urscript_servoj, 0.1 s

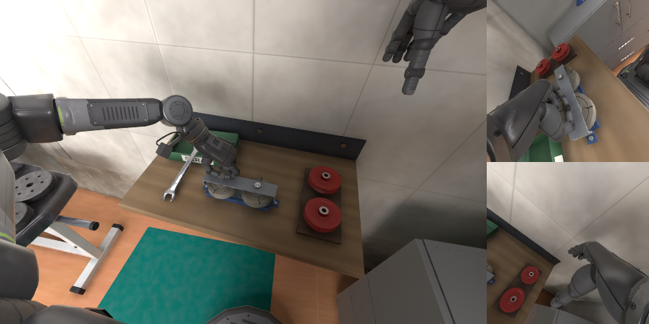R joints 115 37 -73 99 -99 101 -120, 472 -159 1264, 0 0 -100, 100 0 0, 96, tips 15 -12 123, 21 106 124, 4 106 125, -13 107 122, -28 104 102. L joints 97 53 -110 100 124 -50 -59, 433 157 944, 0 1 -100, -1 100 1, 5, tips 17 -32 106, 18 -60 108, 7 -44 63, -10 -42 56, -22 -42 52. Torso joints 322. Base. Head 14 46. Camera 81 -1 1415, 66 18 -73, 24 -97 -2
servoj([2.0156, 0.6375, -1.2825, 1.7304, -1.7336, 1.7573, -2.0980]) # right
rq_move(0) # right
set_thumb([0.015, -0.012, 0.123]) # right
set_index([0.021, 0.106, 0.124]) # right
set_middle([0.004, 0.106, 0.125]) # right
set_ring([-0.013, 0.107, 0.122]) # right
set_little([-0.028, 0.104, 0.102]) # right
servoj([1.6959, 0.9207, -1.9226, 1.7382, 2.1605, -0.8732, -1.0345]) # left
rq_move(242) # left
set_thumb([0.017, -0.032, 0.106]) # left
set_index([0.018, -0.060, 0.108]) # left
set_middle([0.007, -0.044, 0.063]) # left
set_ring([-0.010, -0.042, 0.056]) # left
set_little([-0.022, -0.042, 0.052]) # left
set_torso([0.322])
set_base([0.000, 0.000, 0.0000])
set_head([0.2445, 0.8015])

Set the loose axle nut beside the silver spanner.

servoj([2.0168, 0.6376, -1.2818, 1.7282, -1.7331, 1.7580, -2.1001]) # right
servoj([1.8350, 0.9704, -2.1039, 1.8995, 1.9368, -0.6072, -0.5315]) # left
rq_move(255) # left
set_thumb([0.018, -0.037, 0.104]) # left
set_index([0.019, -0.053, 0.105]) # left
set_ring([-0.011, -0.044, 0.055]) # left
set_little([-0.022, -0.042, 0.051]) # left
